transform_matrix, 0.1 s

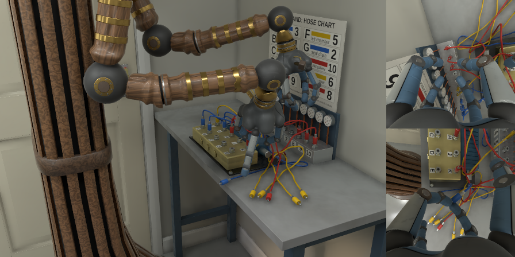R 413 -224 969, 16 45 -88, 74 -65 -20, 0, tips 0 -9 163, 121 0 175, 0 9 163, -122 0 174. L 625 -150 1045, 22 -17 -96, -86 -50 -11, 54, tips 0 36 179, 38 -1 179, 1 -38 179, -36 0 179. Camera -202 -1204 1485, 35 86 -38, 92 -39 -3
right matrix: 0.656 0.738 0.159 0.413 0.617 -0.646 0.450 -0.224 0.435 -0.197 -0.879 0.969; gripper: 0.000; thumb: 0.000 -0.009 0.163; index: 0.121 0.000 0.175; middle: 0.000 0.009 0.163; ring: -0.122 0.000 0.174
left matrix: 0.461 -0.860 0.220 0.625 -0.850 -0.499 -0.168 -0.150 0.254 -0.109 -0.961 1.045; gripper: 0.054; thumb: 0.000 0.036 0.179; index: 0.038 -0.001 0.179; middle: 0.001 -0.038 0.179; ring: -0.036 0.000 0.179

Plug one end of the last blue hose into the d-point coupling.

right matrix: 0.559 0.809 0.181 0.424 0.651 -0.563 0.509 -0.225 0.514 -0.166 -0.842 0.982; gripper: 0.001; thumb: 0.000 0.008 0.148; index: 0.119 0.000 0.175; middle: 0.000 -0.016 0.139; ring: -0.119 0.000 0.175
left matrix: 0.328 -0.916 0.229 0.613 -0.886 -0.383 -0.261 -0.145 0.327 -0.117 -0.938 1.054; gripper: 0.052; index: 0.035 0.000 0.179; middle: 0.001 -0.036 0.179
